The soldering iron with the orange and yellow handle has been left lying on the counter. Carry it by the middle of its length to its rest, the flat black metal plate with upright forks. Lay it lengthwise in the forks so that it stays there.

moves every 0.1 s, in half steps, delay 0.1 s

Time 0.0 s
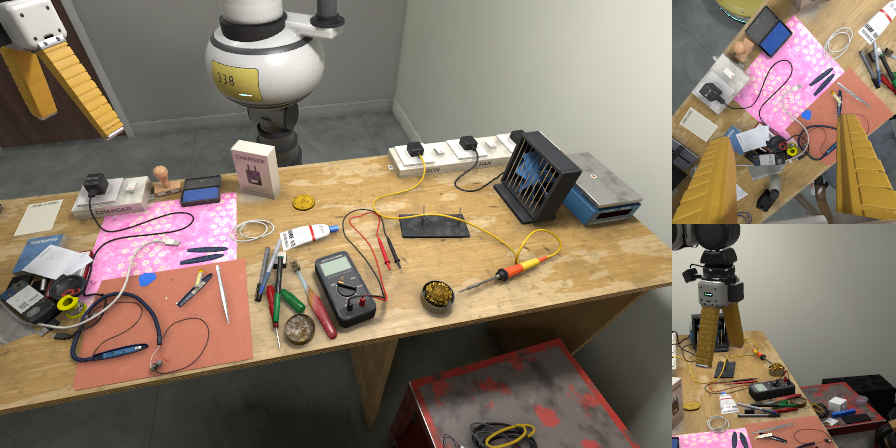C546 R405570371500600500591500459111e432453462

hold
R515502498
R541504496502502499500
R571508494503506497500
R592512492503508497500
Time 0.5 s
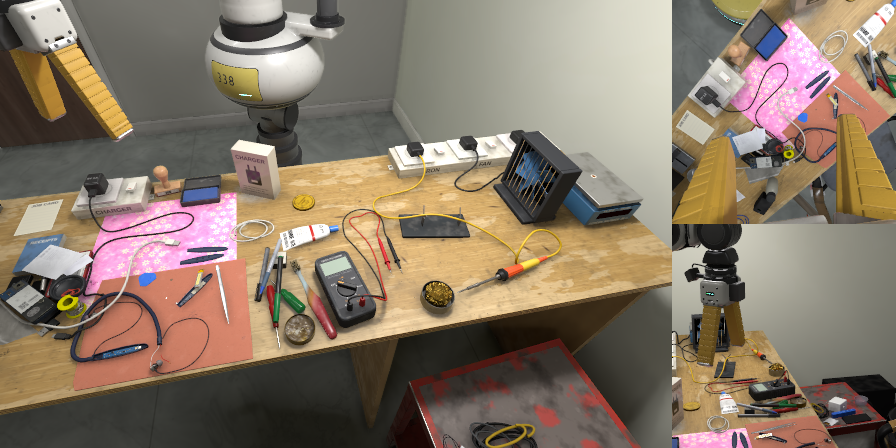C546 R413570371501600501591500458111e434453461

R605514490503508497500
R616514489504510495500
R618514490504510495500
R620514490504512495500
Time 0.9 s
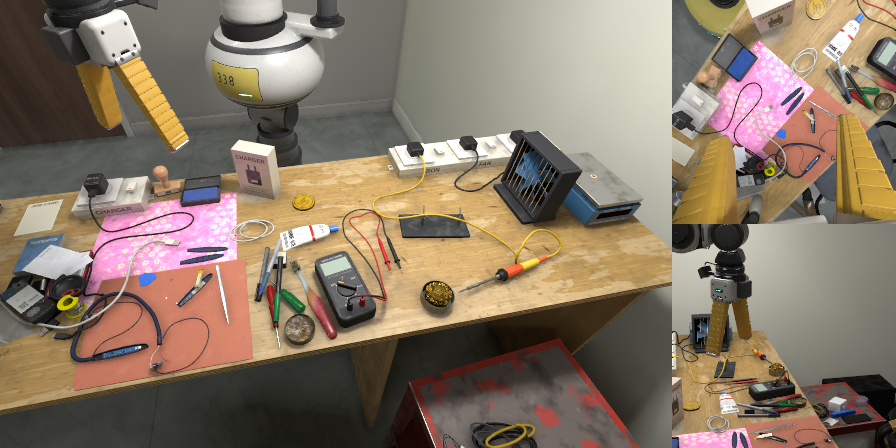C546 R432573369503600503588499452111e439454459

R618514490504512495500
R621514489502514494500
R618514490502514494500
R616514491502514494500
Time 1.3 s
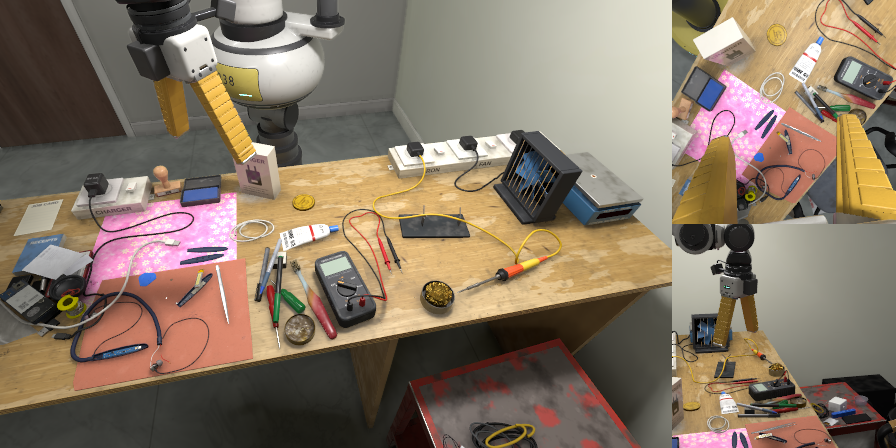C546 R460576366506600505583498444111e450456454

R616514489502514494500
R616514489502516494500
R619514488502516494500
R619514488502516494500
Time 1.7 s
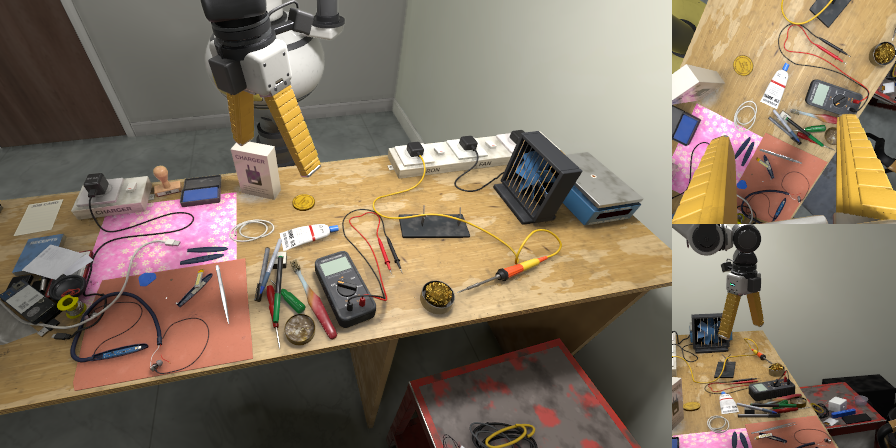C546 R481579364508599506577497436111e457459452

R619514488502516494500
R616514489502516494460
R618514490502516494460
R618514490502514492460
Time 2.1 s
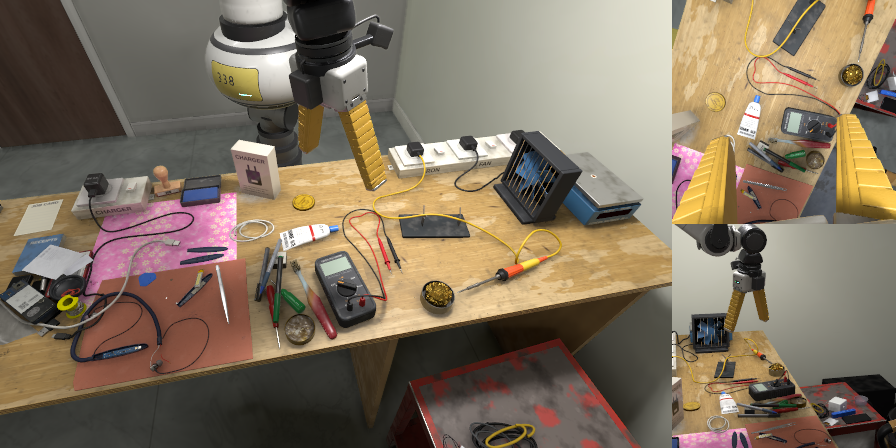C546 R505582362512599506569496428111e466465448

R618514490500514492500
R619514488500516494460
R621514489500516494466
R621514489500514494500
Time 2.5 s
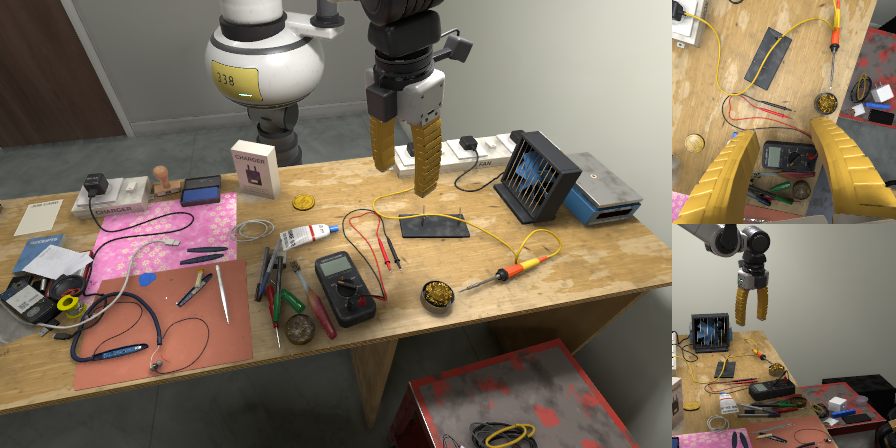C546 R529584360516599506561495421051e476473445

R616514489500514494500
R618514490500514494500
R616514489500512494500
R617514487500510494500
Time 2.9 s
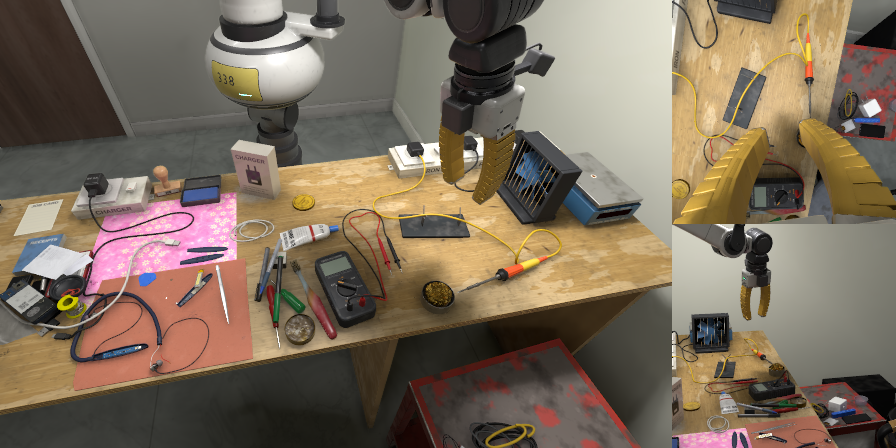C546 R557588357520598505552494415038e490487441

R610514488500510494500
R606514488500510494500
R590512492498508493500
R567508493498506493500
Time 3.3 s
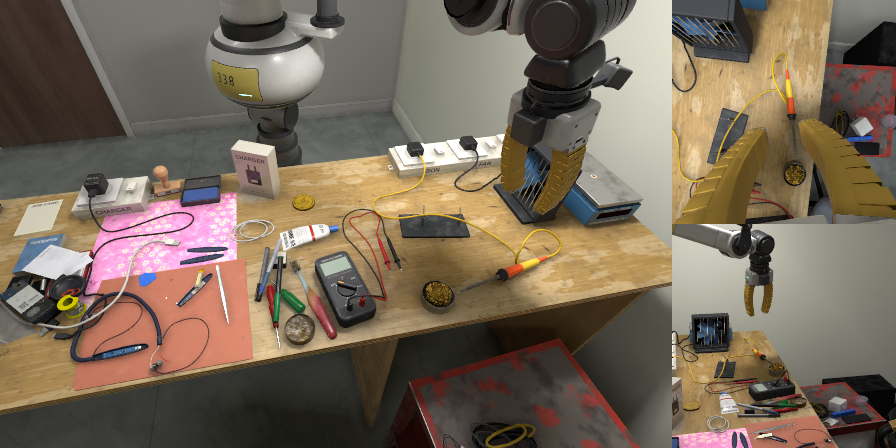C546 R576590355522597504546493412038e497499440

R542504494
hold
hold
R498500499
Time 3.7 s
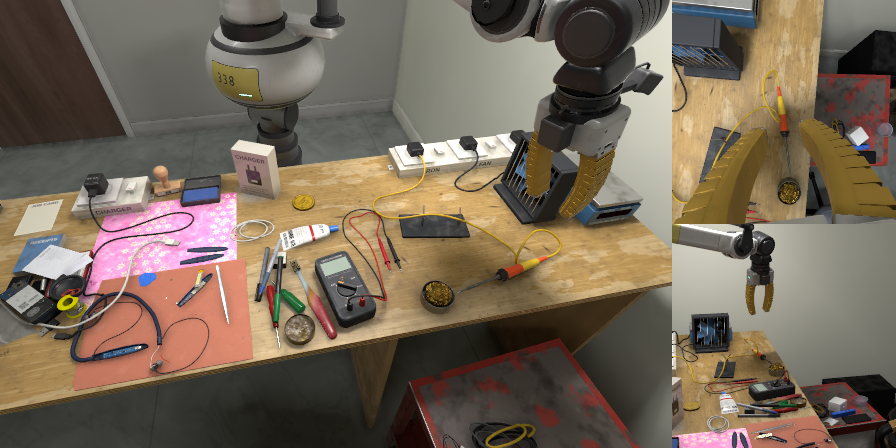C546 R584591354524597503544492411038e501509439

R500500500501500498500
hold
R495498503500502500492
R480498517498508506500
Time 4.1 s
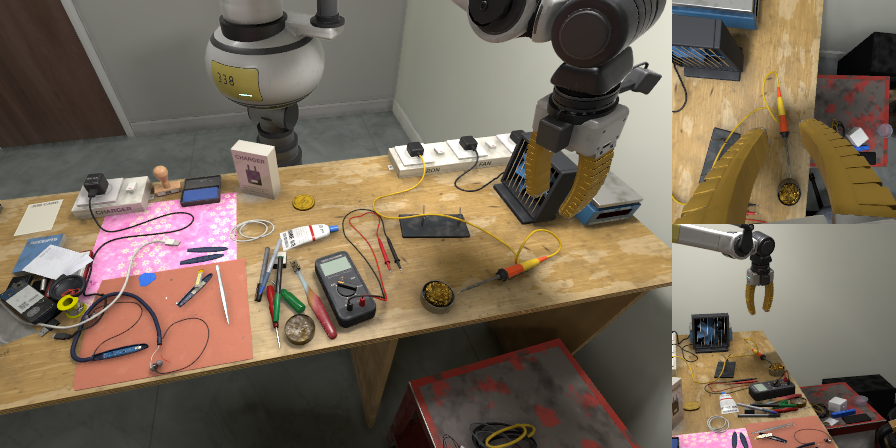C546 R583591354525597503544492411038e501508439

R462494535498516512500
R446490555500522515500
R433488563501528517500
R427488570501532517500
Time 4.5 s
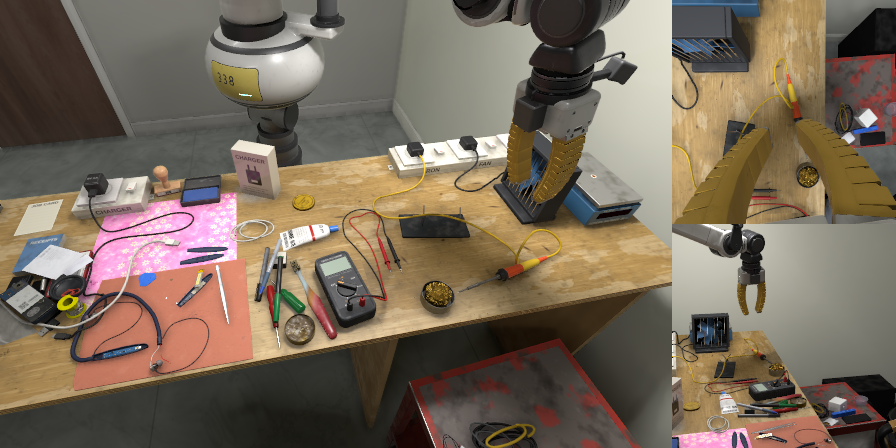C546 R575590363519598500533493406030e499494444

R425488569504532516500
R426488572504532516500
R433490563505528516500
R446492553505524518500
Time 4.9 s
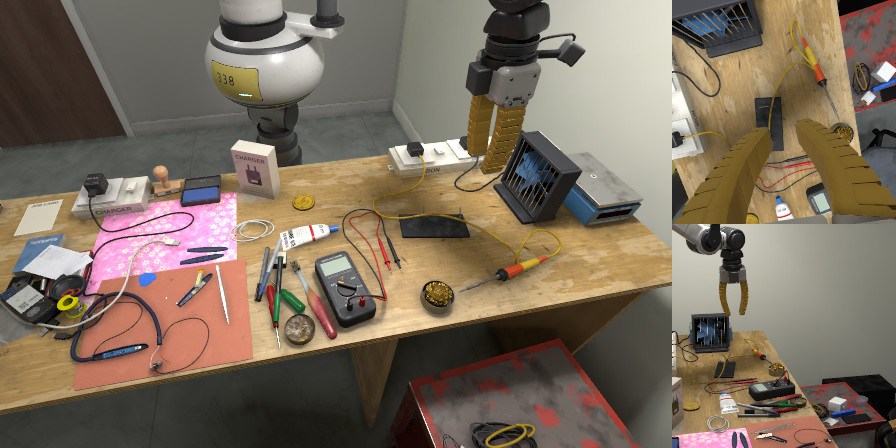C546 R560588377509600498512496401030e494476452

R459494538505520516500
R477496520
R491498508503504505500
hold
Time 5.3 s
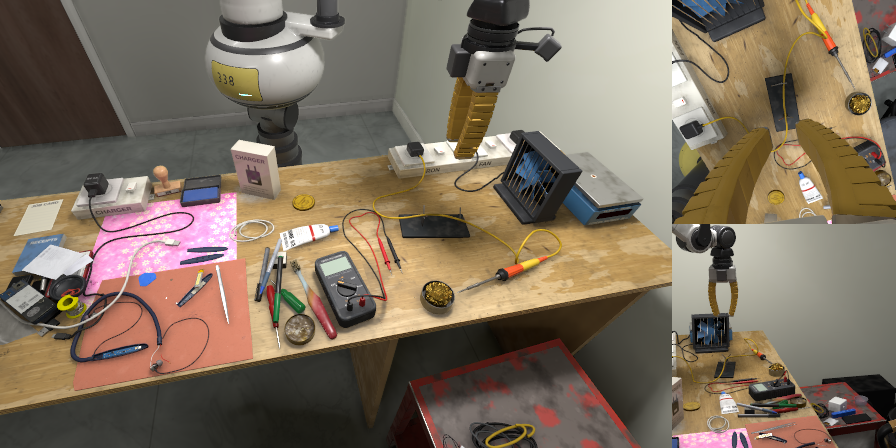C546 R553586384501600499501499400030e492470457

hold
R501502498
R501508498e501510498
R500522500e500522500
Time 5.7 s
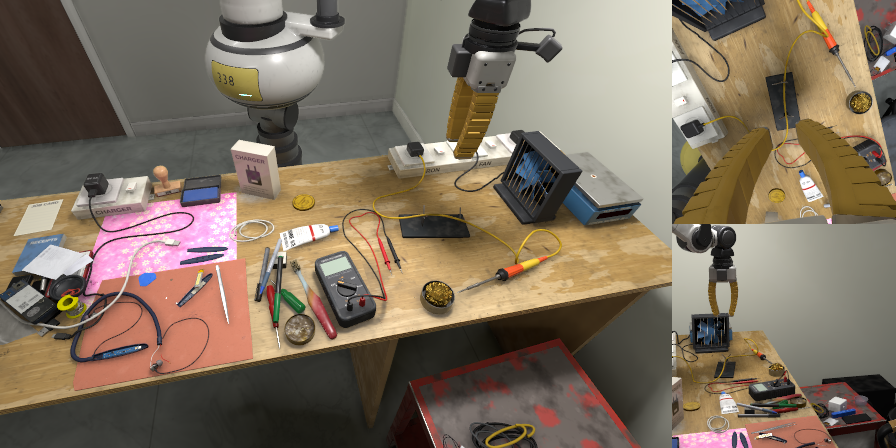C546 R553587384500600500501500400030e492471456

R500536500e500536500
R500548500e501546498
R500556500e501550496
R500550500e501546498
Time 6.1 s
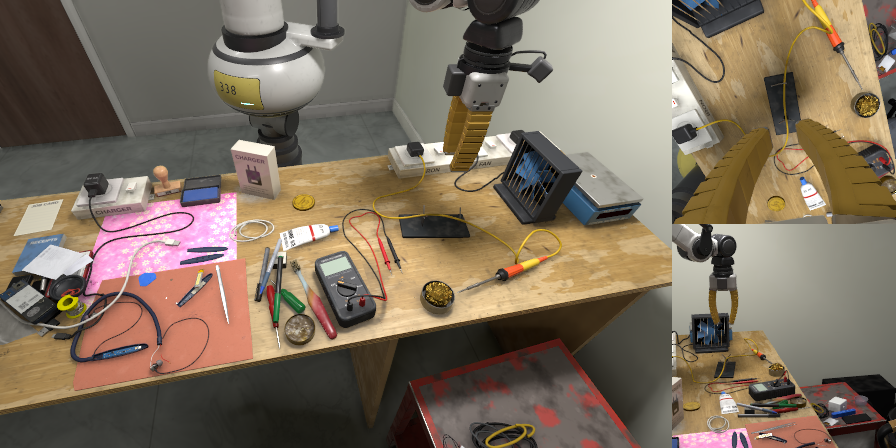C546 R553595384500600500501500400030e493477456

R500544500e500544500
R500544500e500544500
R500542500e500542500
R500540500e500542500
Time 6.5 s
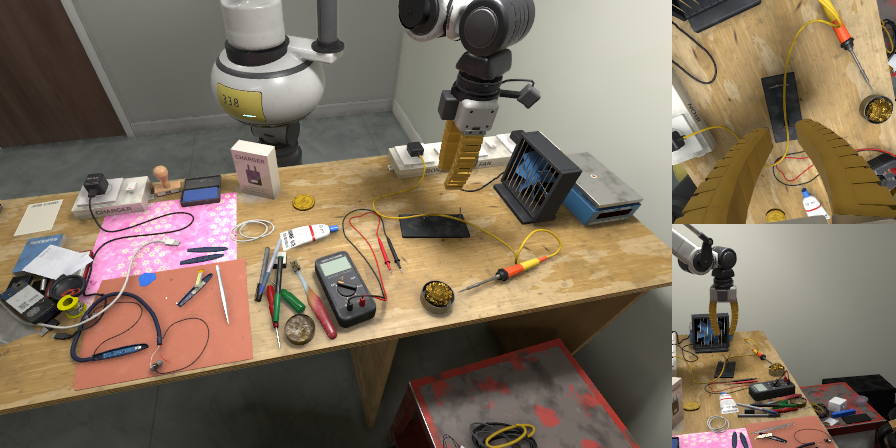C546 R553605384500600500501500400030e493487456

R500542500e499544502
R500544500e500544500
R500544500e500542500
R500540500e500540500
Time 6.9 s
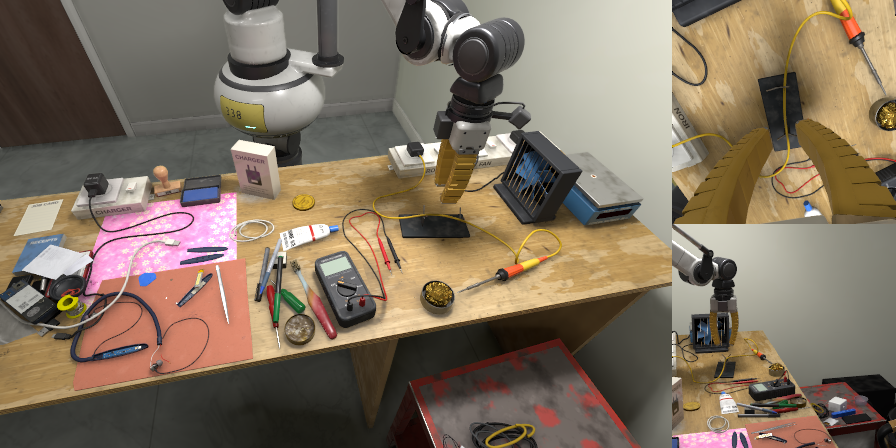C546 R553615384500600500501500400030e493498456

R500532500e497536503
R500520500e496528505
hold
hold
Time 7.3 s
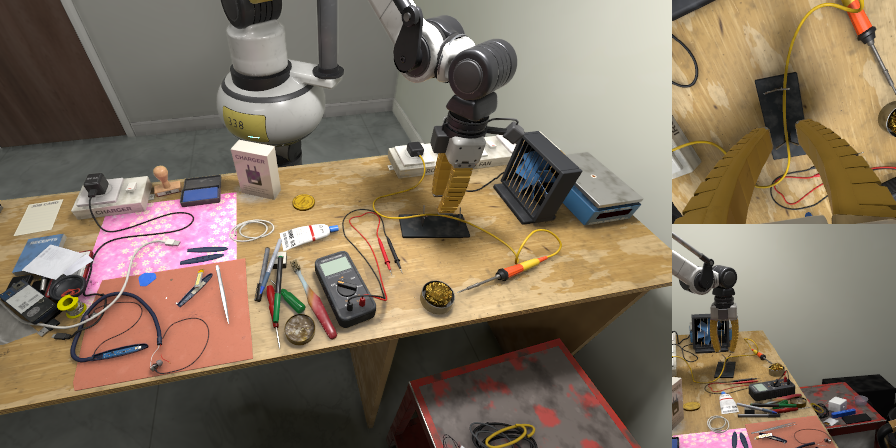C546 R553619384500600500501500400030e492503456

hold
hold
hold
R500516500500502500491
R501534498
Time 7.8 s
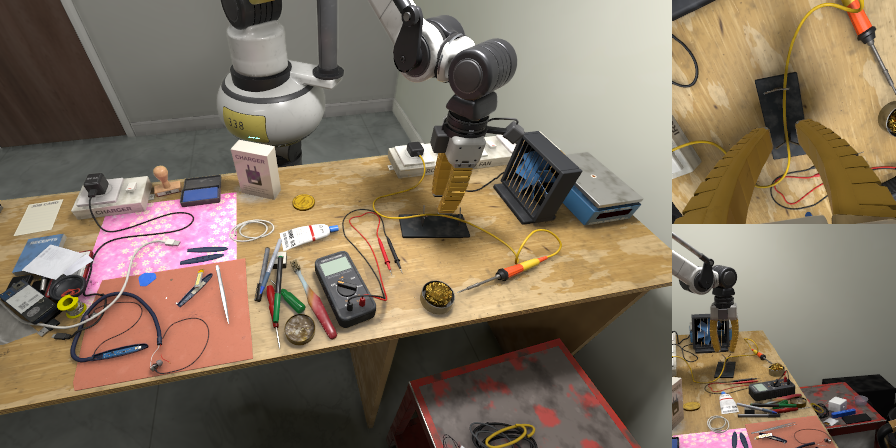C546 R553619384500600500501500400030e492503456

R503546497
R502548499
R500538500
R500528500
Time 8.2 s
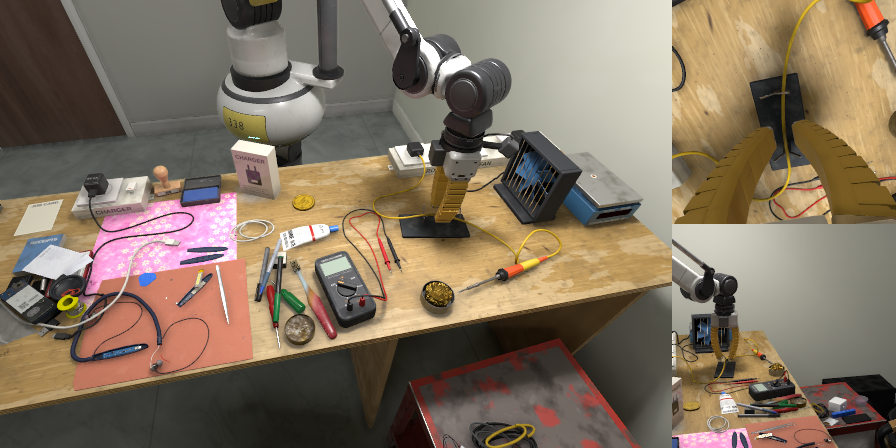C546 R554627384500600500500500400022e495507454

hold
R500504500
hold
R500500500500500500478
hold
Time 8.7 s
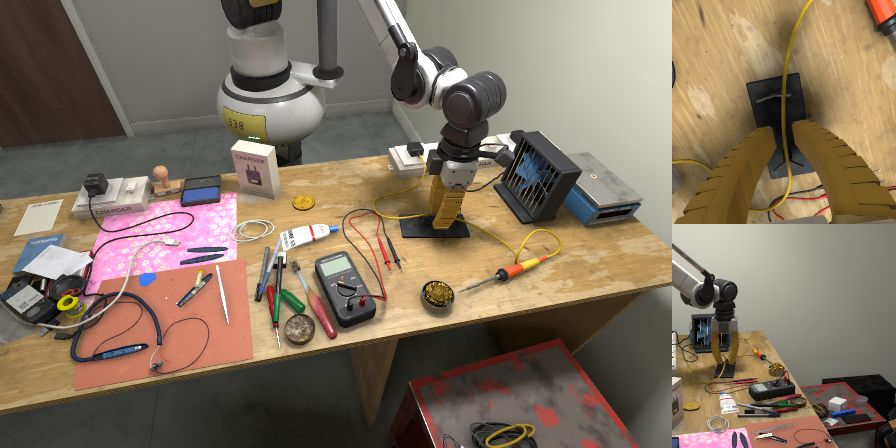C546 R553631383500600500500500400022e495509453

hold
hold
hold
hold
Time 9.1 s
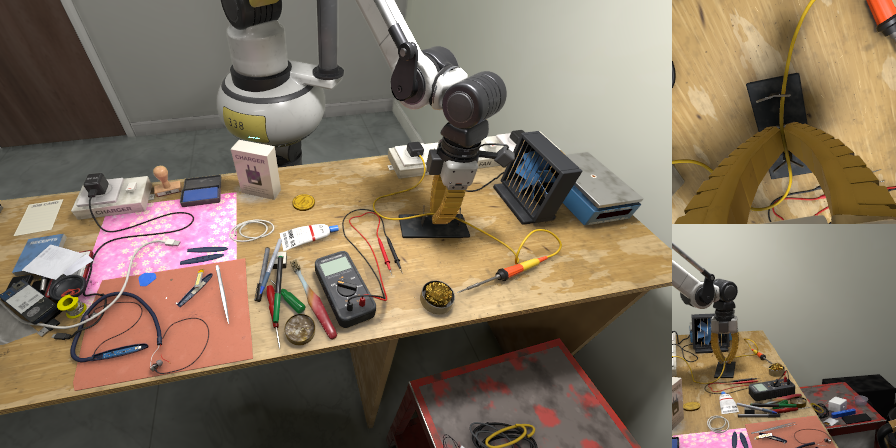C546 R554631384500600500500500400000e495509453

hold
hold
R500488494
R500476485
R500470479
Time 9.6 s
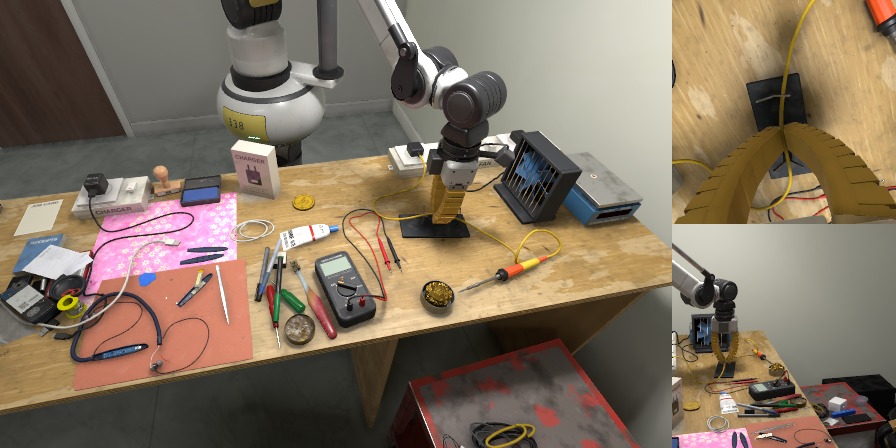C546 R554629383500600500500500400000e495509453

R499472475
R500486471
R500502466
R501522469
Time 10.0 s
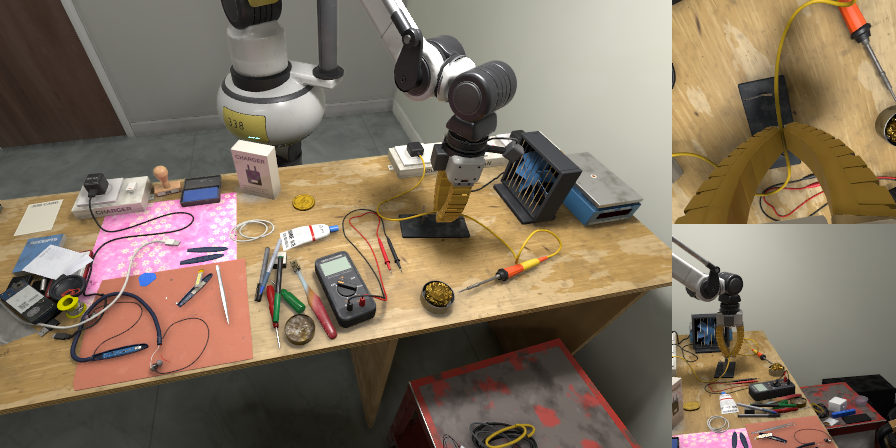C546 R553624378500600500500500400000e494509452

R501536477
R500542487
R500540494500500500521
R501526498
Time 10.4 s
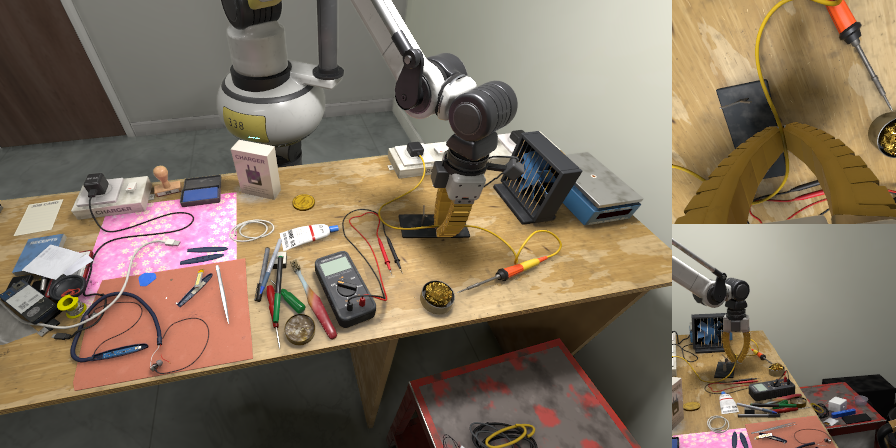C546 R553632373500600500500500400000e496516447

hold
R500500500
hold
hold
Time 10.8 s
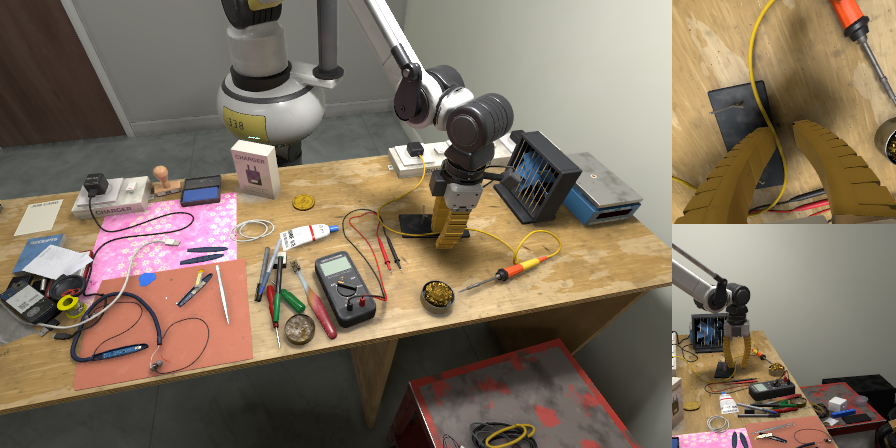C546 R553634373500600500500500400023e496517447

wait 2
R508476494498496493500
R518452489496492484516
R536438478498486480500
R555440464498480480500
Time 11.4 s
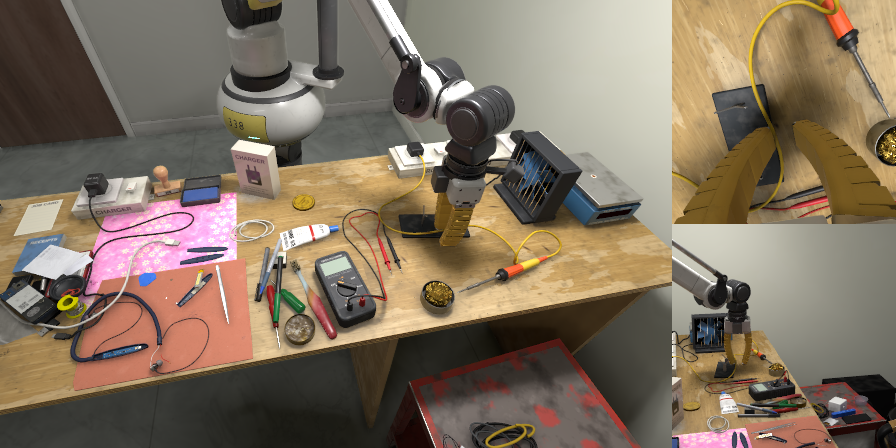C546 R556628371506600499504499400023e494513448

R573454451497474482500
R581468445497470482500
R586488443499466481500
R583502446500466479500
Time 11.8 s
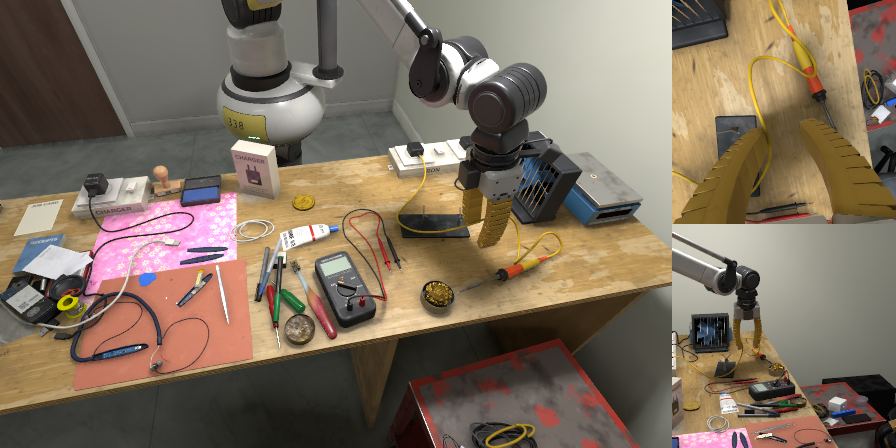C546 R568619363517599500519497402039e496519446

R568516456500472479500
R549524469502478480500
R526518483
R509508492500496494500
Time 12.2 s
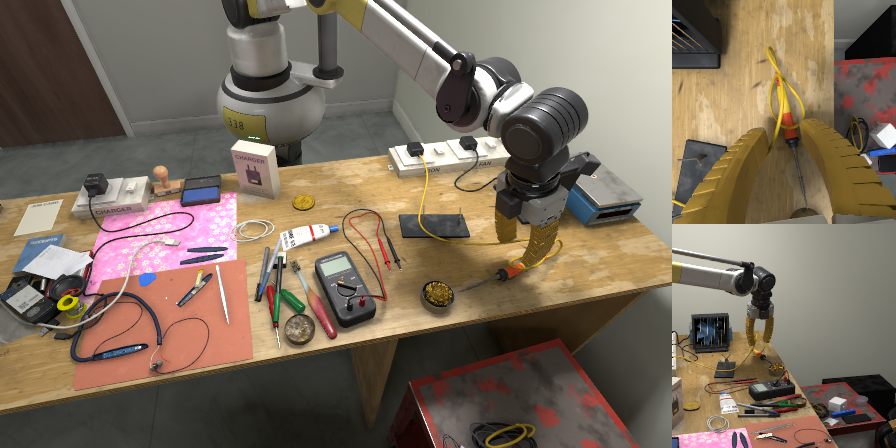C546 R582621354528596506538494408039e500540438

R502500501
hold
hold
hold
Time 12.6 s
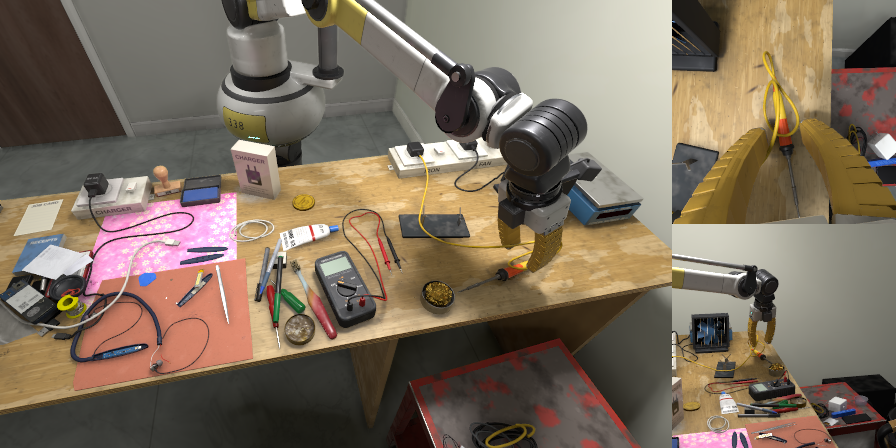C546 R584622353531595507540493409039e499542438

R500500500500500500461
hold
hold
hold
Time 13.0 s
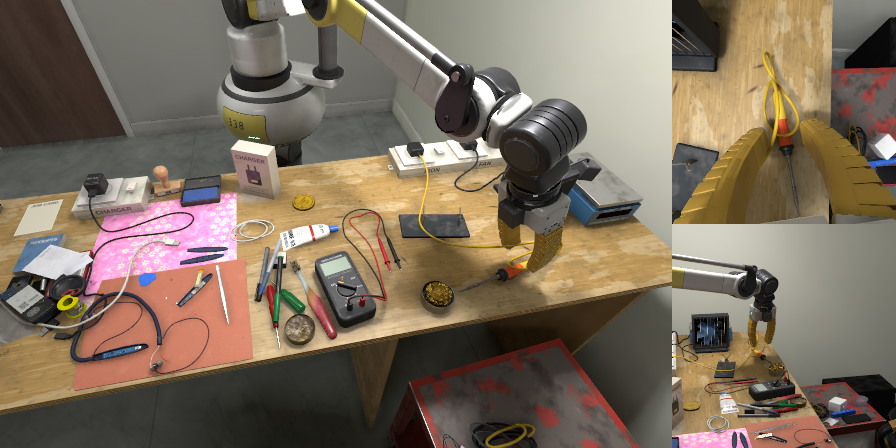C546 R584622353531595507540493409030e499542438

hold
hold
R490502505499504502500
R473502515500510508500
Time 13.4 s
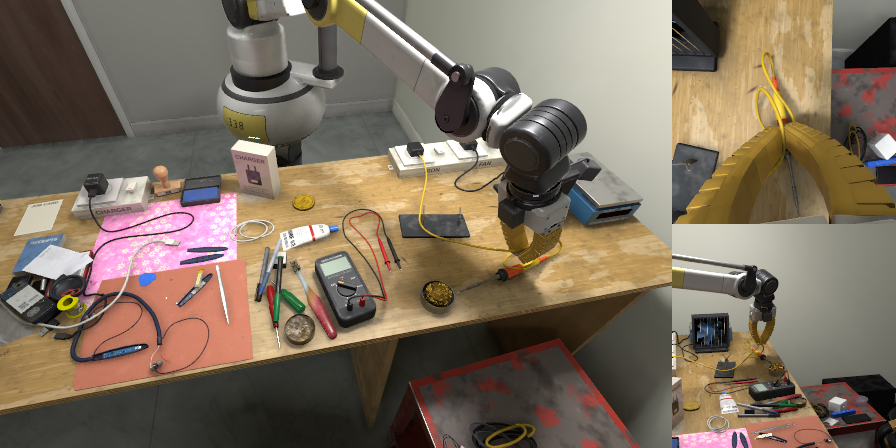C546 R583622353531595506540493408000e499542438

R451504529500518515500
R431510540500526521500
R420518549501530523500
R412526555501532525500
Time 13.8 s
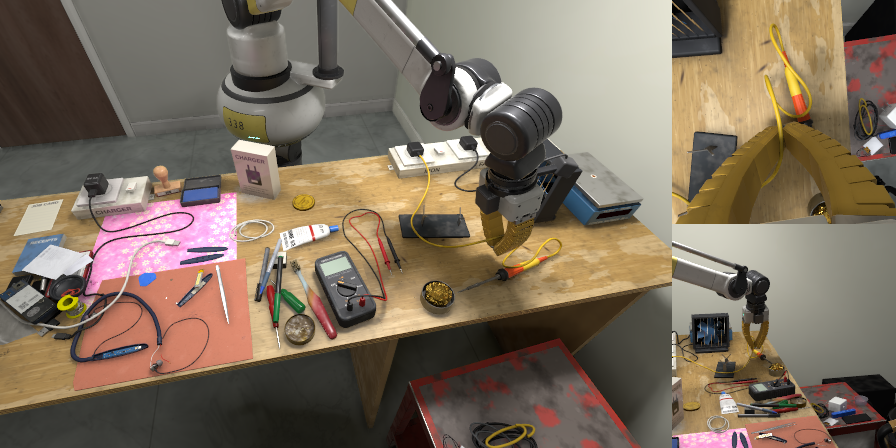C546 R573624360522598502527496404000e497528441

R417534552501530525500
R428540545501526525500
R445540536502522521500
R463534526502518515500
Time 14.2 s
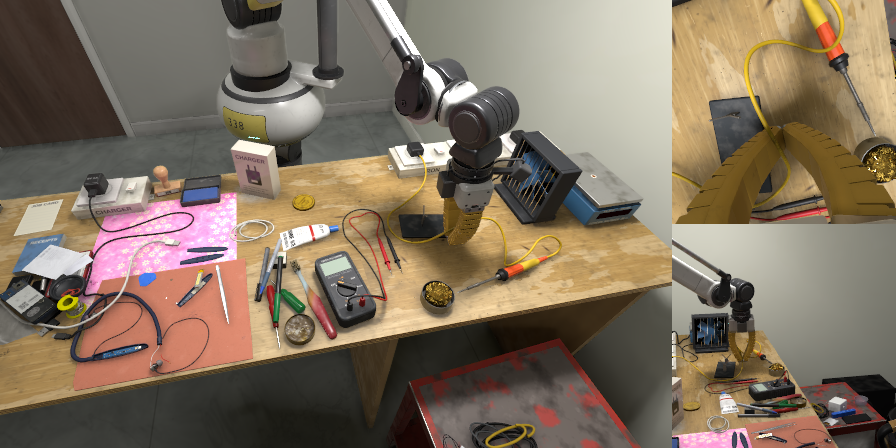C546 R556632371505600499505499400000e495516447

R477522514503512511540
R490510505502506507540
R498502501501500502540
R502500501500500500540
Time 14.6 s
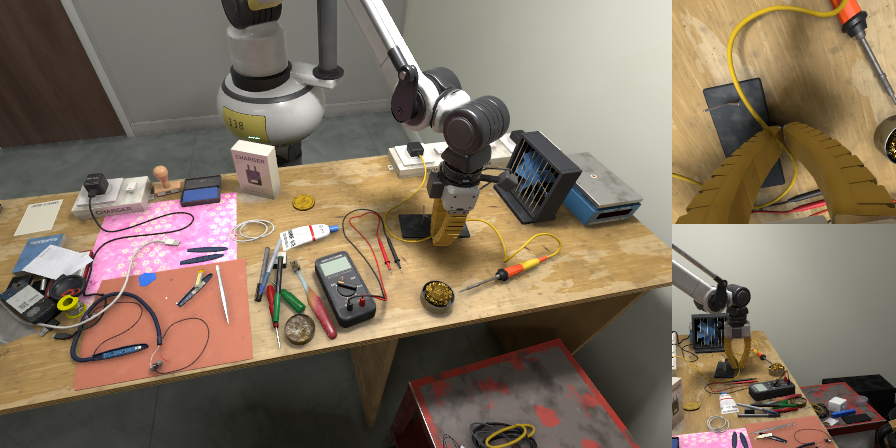C546 R553635373500600500500500400008e496517447

R500500500500500500540
R500504500500500500540
R500504500500500500534
hold
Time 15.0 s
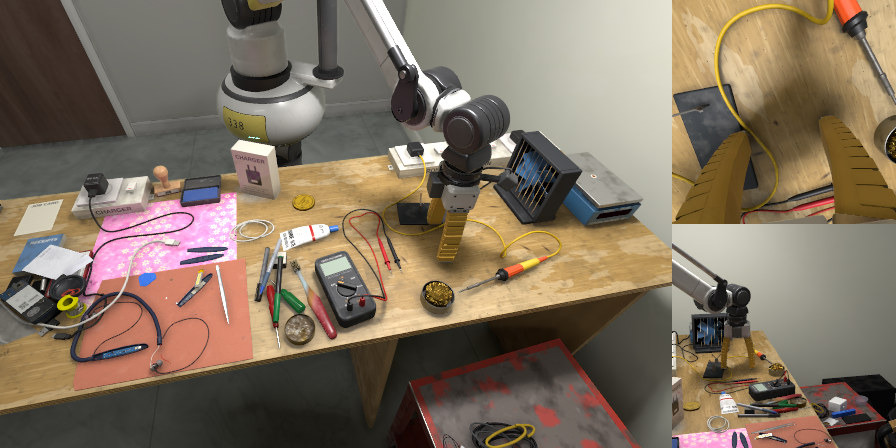C546 R553635373500600500500500400090e496517447

hold
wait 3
R501488502
R503474509
R502472534
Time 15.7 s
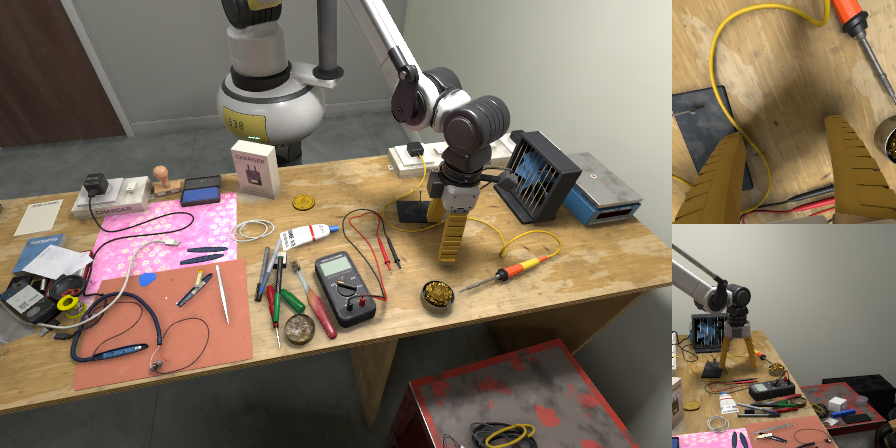C546 R553634373500600500500500400090e496517447

R502480561
R501492580
R500502584
R499516566
